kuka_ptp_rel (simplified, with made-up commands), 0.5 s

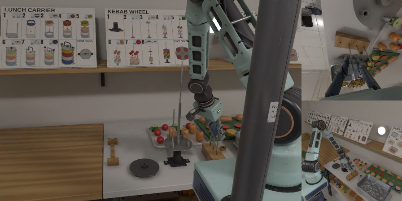R joints -35 35 -32 129 -44 17 117, 453 -80 144, 21 -46 -86, 90 43 0, 24. Torso joints 422. Base. Camera -401 375 603, 93 -18 -32, -19 -98 1

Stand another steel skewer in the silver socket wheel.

PTP_REL {A1 -0.05, A2 0.03, A3 -0.02, A4 -0.02, A5 0.02, A6 0.06, A7 0.04}
GRIP(0.0)
